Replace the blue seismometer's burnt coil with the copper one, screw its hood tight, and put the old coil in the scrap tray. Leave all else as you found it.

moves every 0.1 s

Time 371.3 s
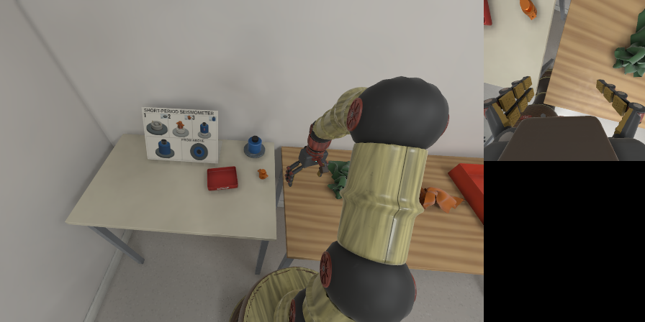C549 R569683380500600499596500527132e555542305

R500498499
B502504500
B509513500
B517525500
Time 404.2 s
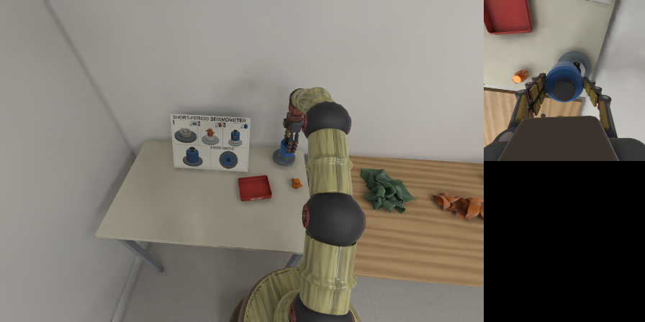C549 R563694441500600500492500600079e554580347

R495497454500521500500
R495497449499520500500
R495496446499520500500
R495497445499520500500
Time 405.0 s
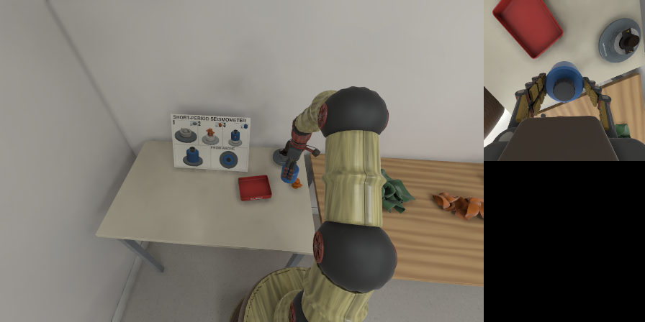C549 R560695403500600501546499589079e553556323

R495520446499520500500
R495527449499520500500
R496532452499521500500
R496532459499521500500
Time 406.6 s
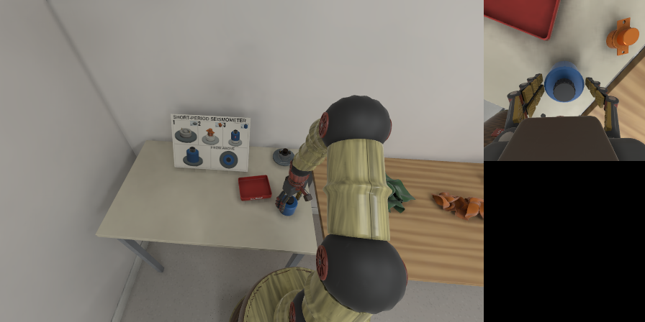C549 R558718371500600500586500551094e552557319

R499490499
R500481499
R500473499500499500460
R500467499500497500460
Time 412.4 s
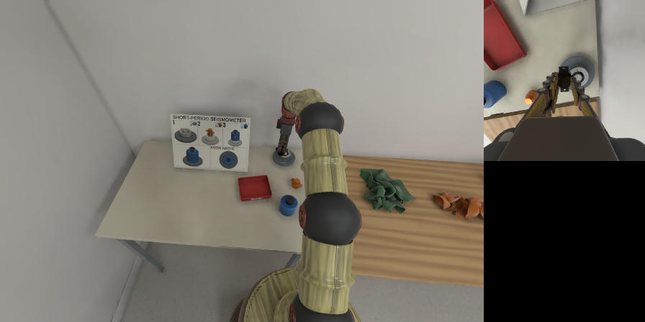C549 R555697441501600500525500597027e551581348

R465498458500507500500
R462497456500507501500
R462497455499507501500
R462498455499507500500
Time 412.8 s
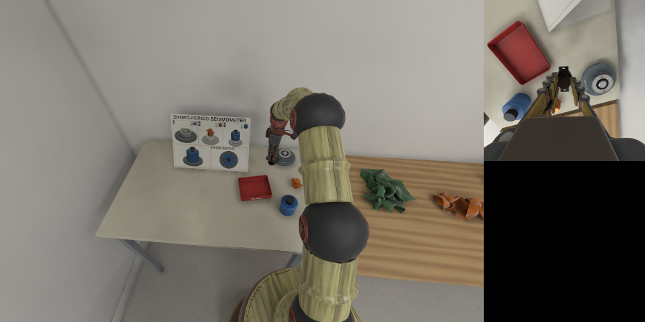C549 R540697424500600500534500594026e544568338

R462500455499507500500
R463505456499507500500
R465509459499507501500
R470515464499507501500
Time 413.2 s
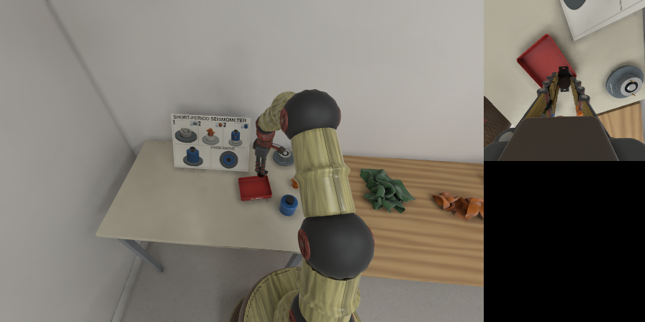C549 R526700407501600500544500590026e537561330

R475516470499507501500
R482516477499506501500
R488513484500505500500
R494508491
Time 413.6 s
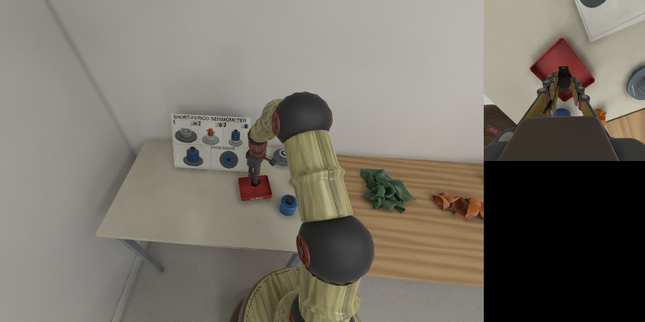C549 R519707399501600500551500586026e532561328

R497503495
hold
hold
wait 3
R502497499
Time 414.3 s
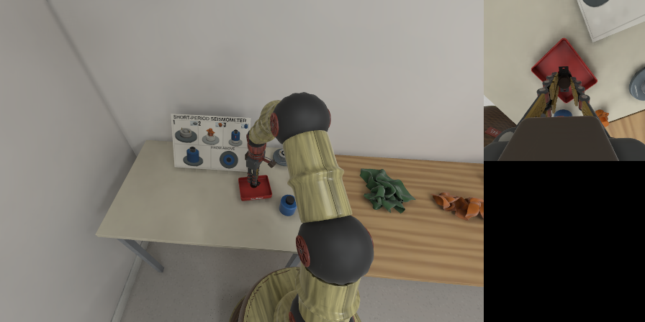C549 R518708398501600500551500586026e532561328

hold
R502498499
hold
hold
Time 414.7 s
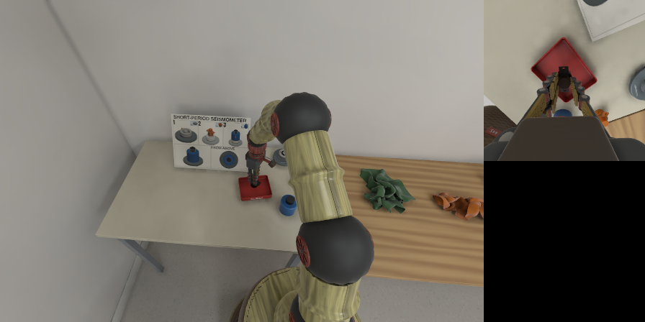C549 R518708398501600500551500586026e532561328

hold
R501500499
R501503499
R501509499
R500513500
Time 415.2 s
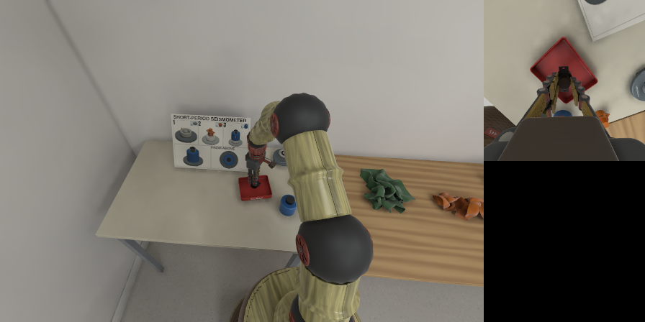C549 R518710398501600499551500586026e532563329

R500516499
R501515500
R501511499
R501506499500500501519
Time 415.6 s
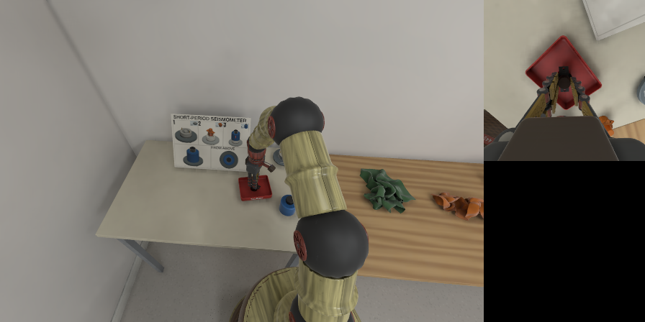C549 R519716398501600499551500586026e531567332

R501502499
hold
Re497500507
R500498499
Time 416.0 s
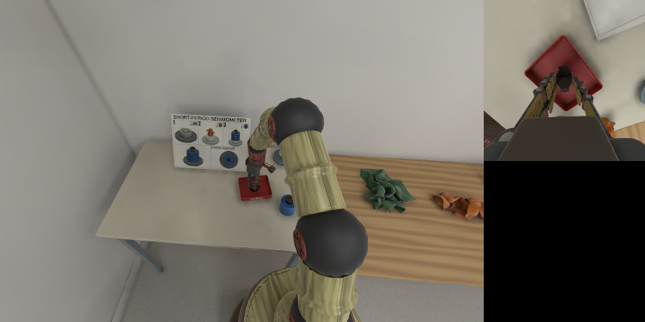C549 R519717398500600499551501586036e531567333

hold
hold
hold
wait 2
R501495499
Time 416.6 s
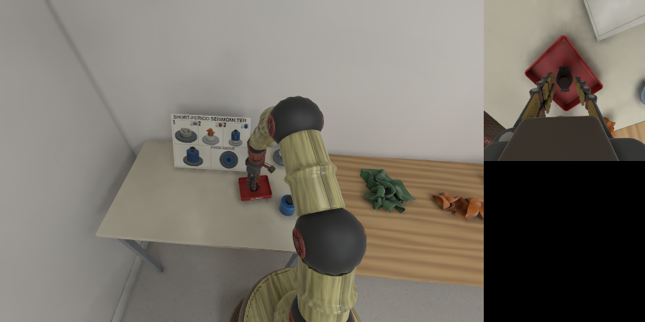C549 R518717398500600499551501586046e531567333

R501491499500500500505
R501485499
R502482499
R506480501501502500500
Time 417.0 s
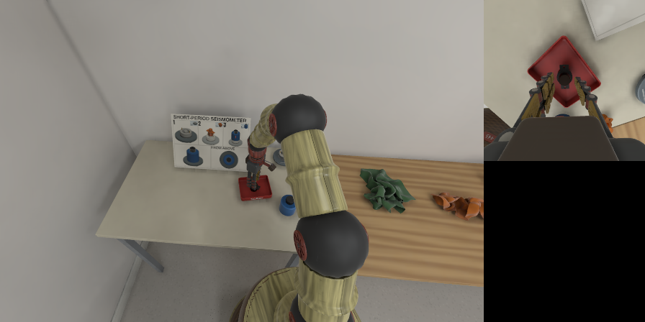C549 R519713398500600499551501586048e532564331

R512481501501503500500
R522486501500505500497
R532491502499506500500
R543496504499507500500
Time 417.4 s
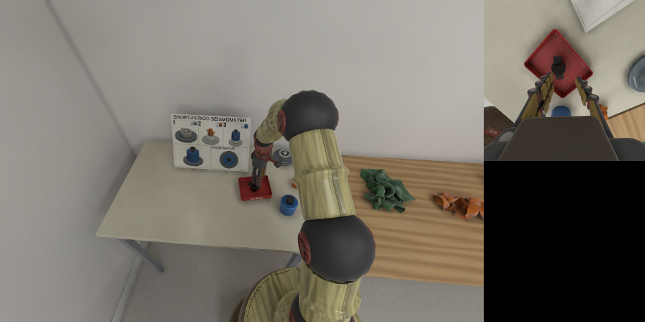C549 R525707399500600500555500583051e537561329

R550498505500507500500
R556499504500507500500
R559499504500507499500
R559499504500507499500
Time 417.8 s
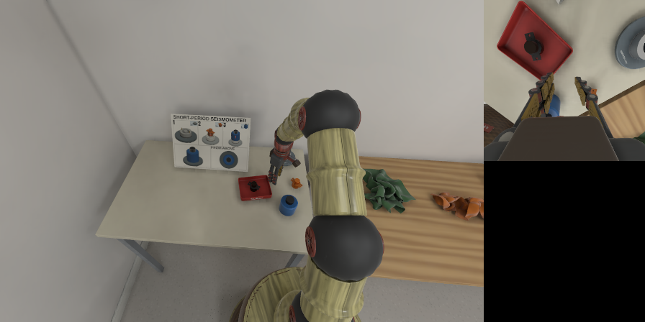C549 R548707401499600499564501577048e547561330

R555498505501507499500
R549498504501507499500
R541498502500507499500
R530499501500506499500
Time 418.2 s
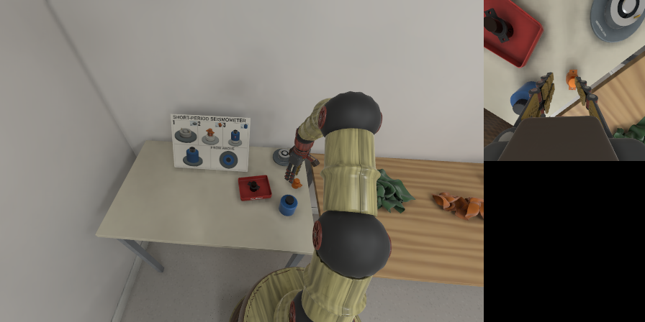C549 R568707403499600499571501570048e557563331

R520498502500505499500
R510498500
R505498500
hold
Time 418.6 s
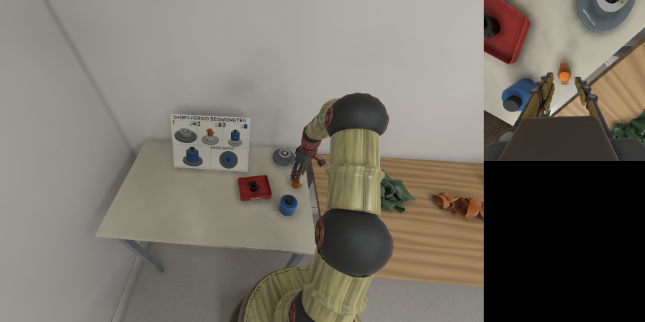C549 R573707404500600499574501567048e560564331

R500498499
hold
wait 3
R498498498
hold
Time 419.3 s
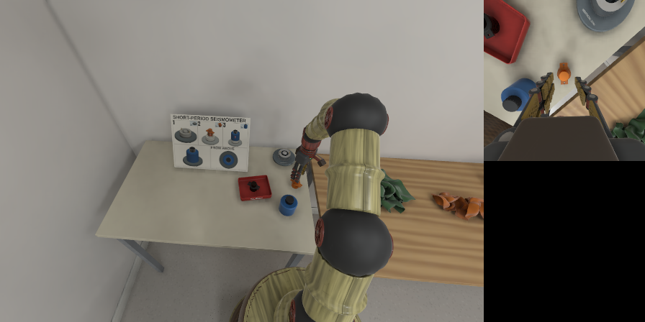C549 R573707404500600499574501567048e560564331

R498498498
hold
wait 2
R499501499
R499505499
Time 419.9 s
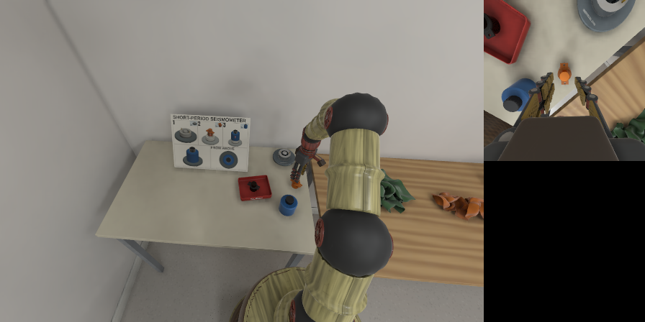C549 R573708404500600499574500567048e560564331

R498511499500501500500
R499514499
R499516498
R500515498501500500474
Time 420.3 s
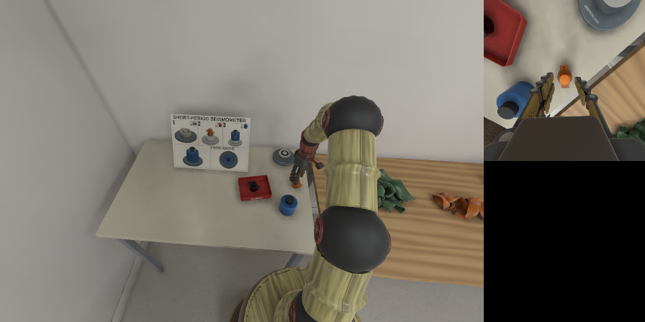C549 R573713404500600499575501566048e560567334

R499513498
R499508499
R499503499
hold
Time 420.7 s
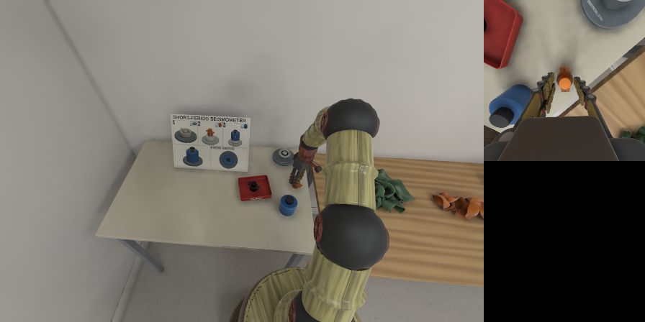C549 R573718404500600500575500566044e560570335

hold
hold
hold
hold
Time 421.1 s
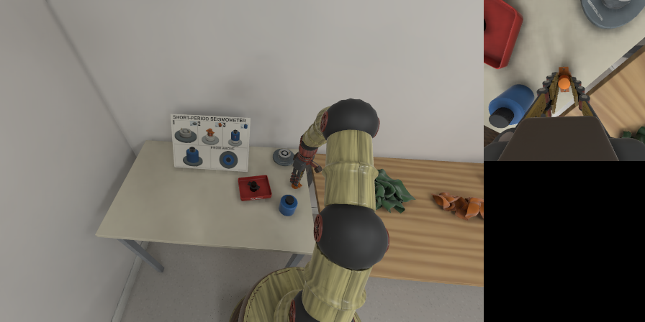C549 R573718404500600500575500566027e561570335

hold
R499494500500498500500
R499489502500495500500
R498481507500491500500
R497474513500488500500
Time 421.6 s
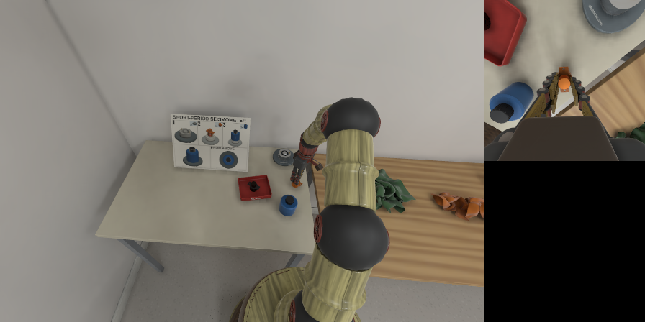C549 R573715405500600500570501571027e560568334

R495467523500486500500
R493464533500485500500
R491467543500484500500
R490474549500484500500
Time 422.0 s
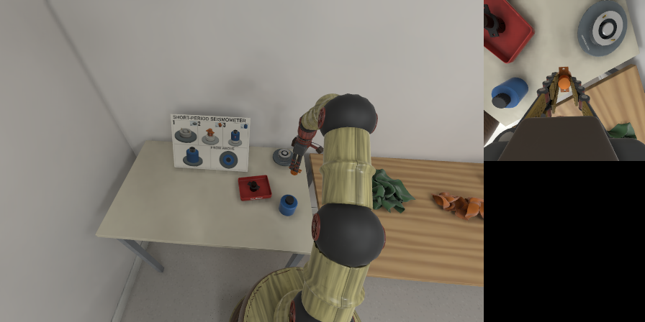C549 R570702418500600499554501584027e558568337

R489483553501485500500
R489489554501485500500
R489495549501485500500
R491498544502485500500
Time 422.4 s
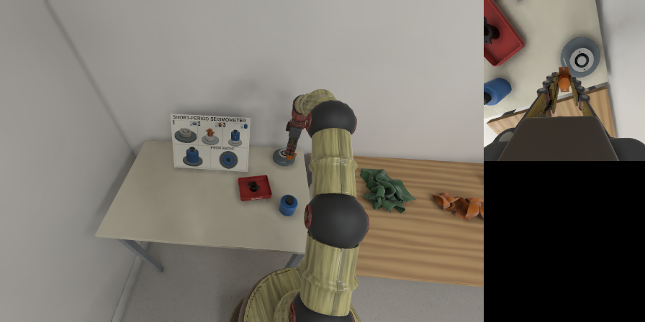C549 R567698437500600498537502593027e556580347

R493503534502485500500
R494505525502485500500
R496508514501486500500
R497508508501489500500
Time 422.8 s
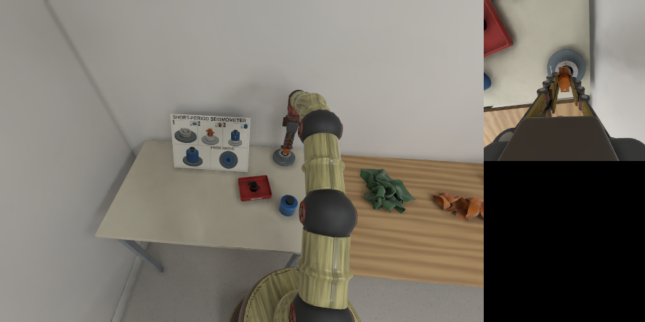C549 R564700451500600499514501599027e555591353

R499508502501494500500
R499506500501497500500
R500503498
hold
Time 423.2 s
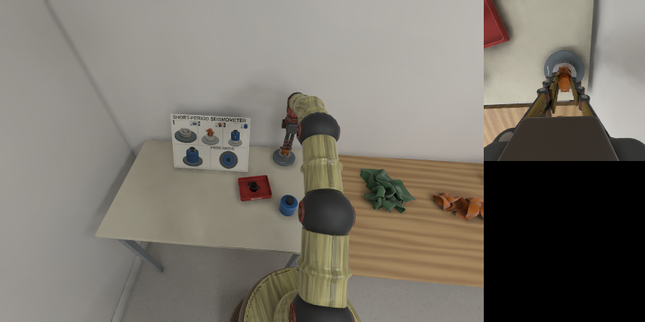C549 R564704452500600500508500600027e555593355

hold
hold
R499498499
R499500499
R499502498
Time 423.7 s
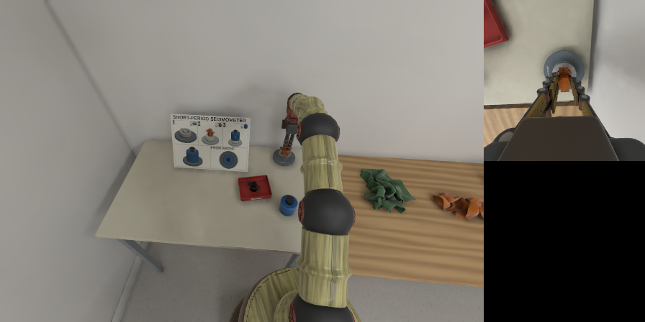C549 R564705452500600500508500600027e555594355

R499503498
R499503498
R500503498
R500504498
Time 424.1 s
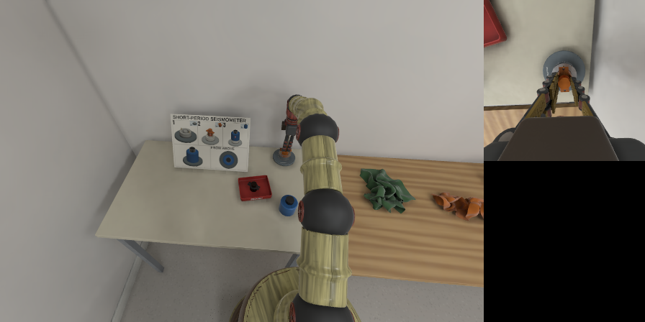C549 R564707452500600500508500600027e555595355

R500504498
R499504498
R499503498
R499503498
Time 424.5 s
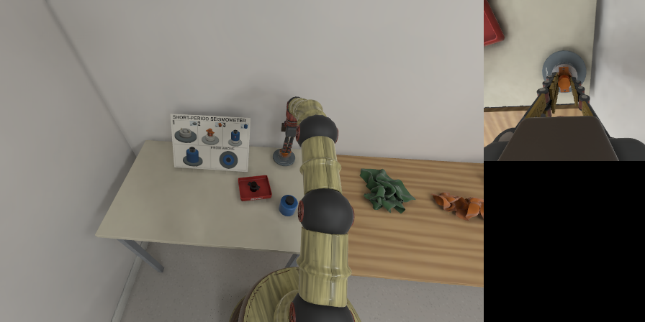C549 R564709452500600500508500600027e555596356

R499503499
R499503499
R499503499
R500502498
